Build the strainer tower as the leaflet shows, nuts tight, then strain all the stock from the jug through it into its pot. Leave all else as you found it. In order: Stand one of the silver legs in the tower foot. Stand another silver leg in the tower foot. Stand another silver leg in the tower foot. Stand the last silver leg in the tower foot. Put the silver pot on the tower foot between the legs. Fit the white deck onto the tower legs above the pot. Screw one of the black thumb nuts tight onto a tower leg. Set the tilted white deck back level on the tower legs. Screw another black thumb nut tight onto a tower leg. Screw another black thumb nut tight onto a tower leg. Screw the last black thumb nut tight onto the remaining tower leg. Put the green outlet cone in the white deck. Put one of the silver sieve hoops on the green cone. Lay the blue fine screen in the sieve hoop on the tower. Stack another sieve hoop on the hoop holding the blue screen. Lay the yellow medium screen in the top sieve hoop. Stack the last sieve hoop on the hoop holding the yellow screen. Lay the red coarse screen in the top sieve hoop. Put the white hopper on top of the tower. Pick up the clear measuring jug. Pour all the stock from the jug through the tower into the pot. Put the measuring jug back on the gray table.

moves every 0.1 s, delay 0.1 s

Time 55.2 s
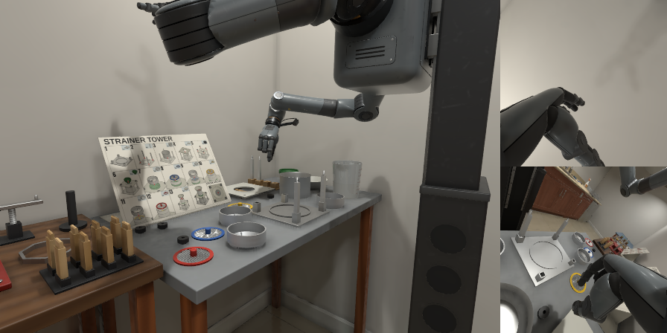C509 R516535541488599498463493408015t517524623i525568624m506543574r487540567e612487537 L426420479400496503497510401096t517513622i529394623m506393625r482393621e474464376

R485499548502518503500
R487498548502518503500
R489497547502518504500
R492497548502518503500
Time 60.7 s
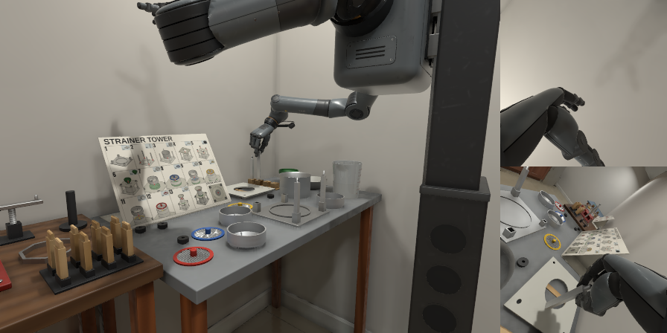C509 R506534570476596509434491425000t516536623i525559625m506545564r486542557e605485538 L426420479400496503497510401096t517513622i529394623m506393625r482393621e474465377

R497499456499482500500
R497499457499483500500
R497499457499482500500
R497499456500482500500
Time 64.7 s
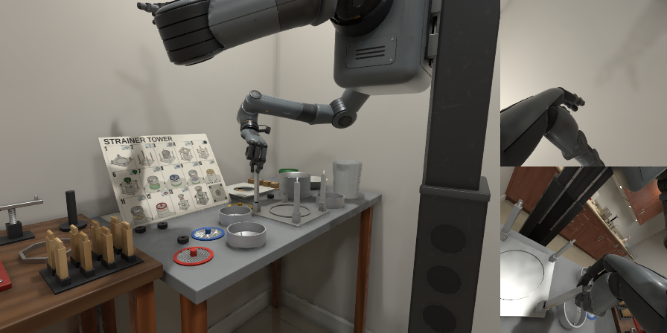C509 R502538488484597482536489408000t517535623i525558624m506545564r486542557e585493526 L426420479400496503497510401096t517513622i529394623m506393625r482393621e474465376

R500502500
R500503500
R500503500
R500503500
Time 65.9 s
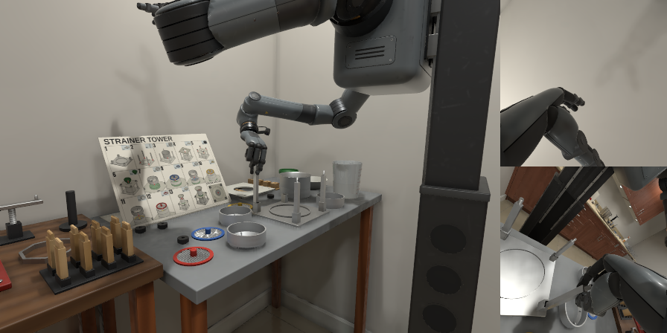C509 R502539488484597482536489408000t516536623i525558624m506545564r486542557e585493526 L426420479400496503497510401096t517513622i529394623m506393625r482393621e474465376

R501499500
R502498500t504510497
R503498500
R503499500
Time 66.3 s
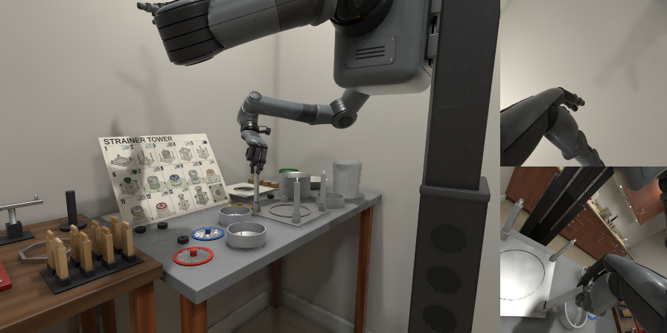C509 R503539488484597482536489408000t516535623i525558624m506545564r486542557e585493526 L426420479400496503497510401096t517513622i529394623m506393625r482393621e474464376

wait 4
R500500500
hold
hold
R499500500
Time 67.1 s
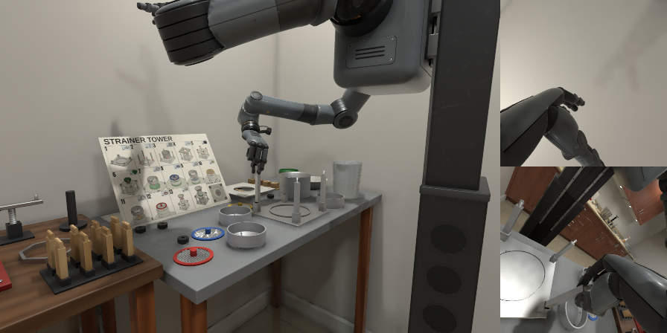C509 R503539488484597482536489408000t517535623i525558624m506545564r486542557e586493526 L426420479400496503497510401096t517513622i529394623m506393625r482393621e474465376

R498500500
R498500500
hold
R500499500
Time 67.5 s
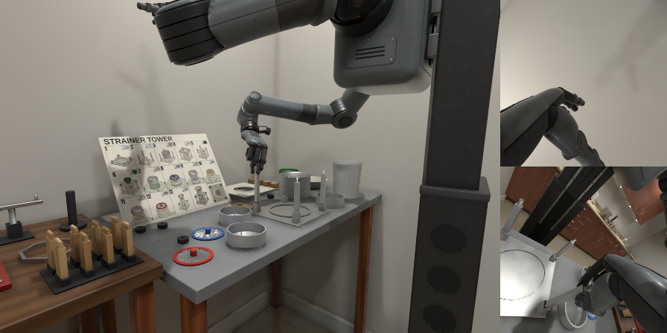C509 R502539488484597482536489408000t517535623i525558624m506545564r486542557e585493526 L426420479400496503497510401096t517513622i529394623m506393625r482393621e474465376

hold
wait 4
R500501500
R500502500
R500503499
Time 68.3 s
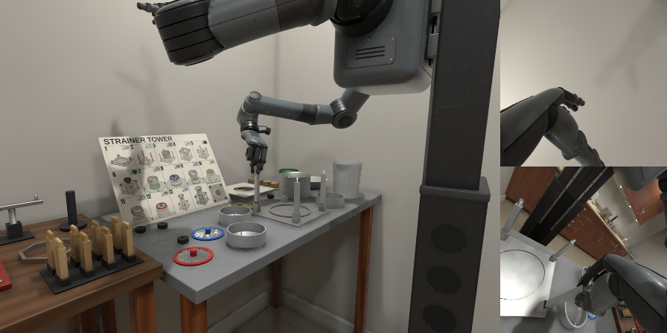C509 R502539488484597482536489408000t517535623i525558624m506545564r486542557e585493526 L426420479400496503497510401096t517513622i529394623m506393625r482393621e474465376

R500503499
R500504500
R501505501
R500499500
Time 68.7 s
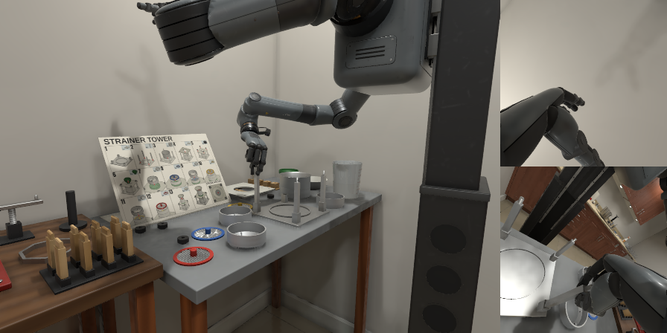C509 R502540488484597482536489408000t517535623i525558624m506545564r486542557e585493525 L426420479400496503497510401096t517513622i529394623m506393625r482393621e474464376

hold
hold
hold
hold
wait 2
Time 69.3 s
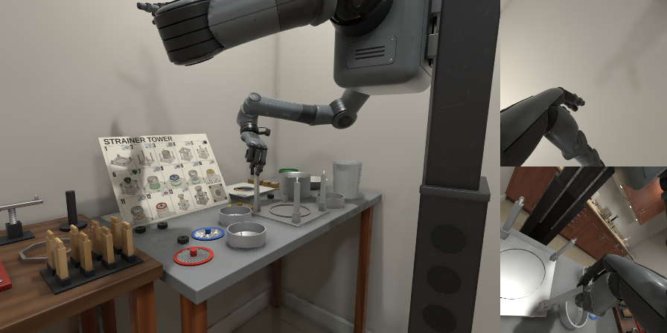C509 R502540488484597482536489408000t517535623i525558624m506545564r486542557e585493525 L426420479400496503497510401096t517513622i529394623m506393625r482393621e474465376

R501500500500498500500
R501501500500496500500
R500502500
R500503500
R500504500
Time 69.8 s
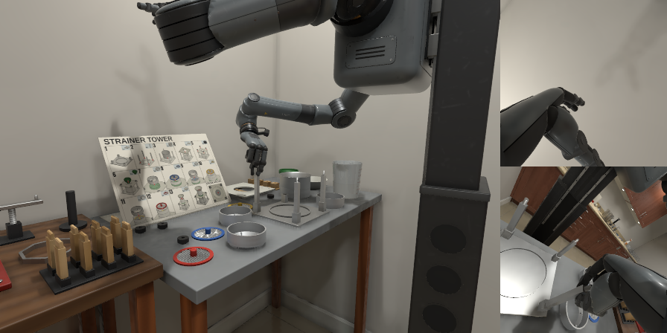C509 R502540488485597481540489409000t517535623i525558624m506545564r486542557e584493525 L426420479400496503497510401096t517513622i529394623m506393625r482393621e474464376

R501504500
R501504500
R500505500
R500506500
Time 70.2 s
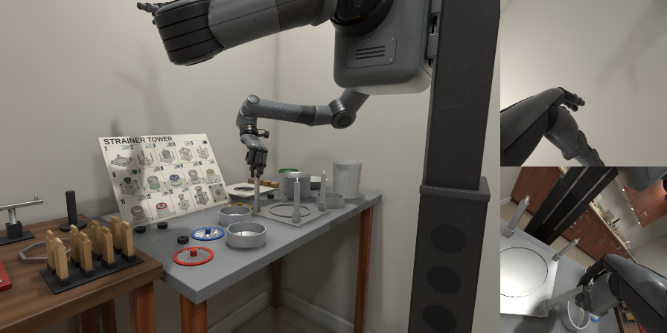C509 R503542488485597481540489409000t517535623i525558624m506545564r486542557e584493525 L426420479400496503497510401096t517513622i529394623m506393625r482393621e474465376

R500506500
R500505500
R500505500
R500506500
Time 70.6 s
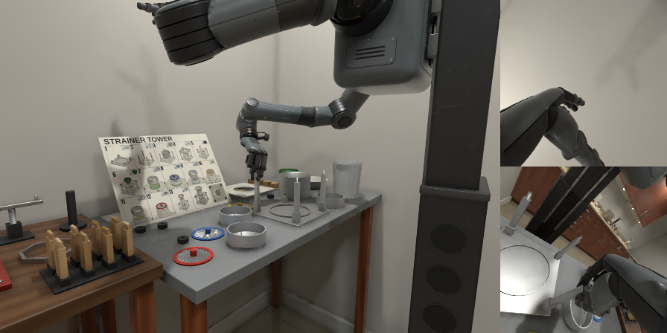C509 R502545488485597481540489409000t517535623i525558624m506545564r486542557e584493524 L426420479400496503497510401096t517513622i529394623m506393625r482393621e474465376

R500506500
R500505500
R500505500
R501504500
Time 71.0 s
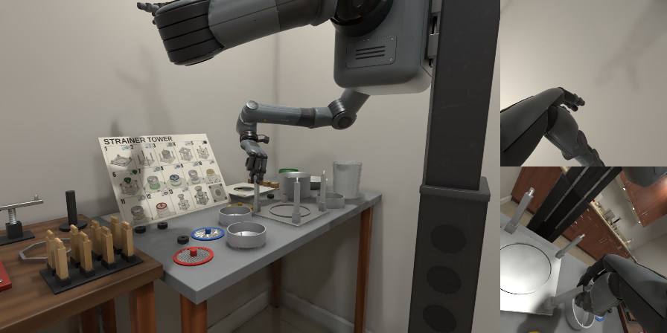C509 R502547488485597481540489409000t517535623i525558624m506545564r486542557e584494524 L426420479400496503497510401096t517513622i529394623m506393625r482393621e474465376

R500500500
hold
hold
hold
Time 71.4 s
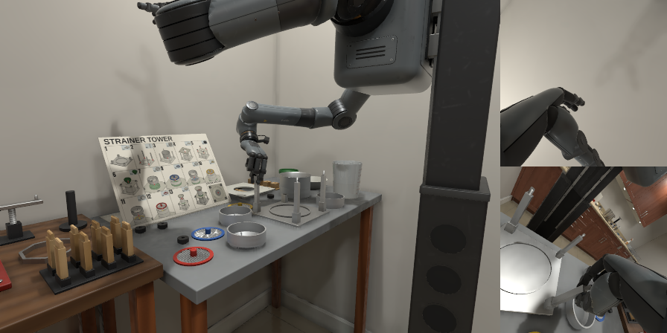C509 R502547488485597481540489409000t517536623i525558624m506545564r486542557e584494524 L426420479400496503497510401096t517513622i529394623m506393625r482393621e474465376

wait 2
Rt503509498i499491497
Rt501504499i499496499
Rt500500499i500501500
Rt500499500
Rt500498500i500502500
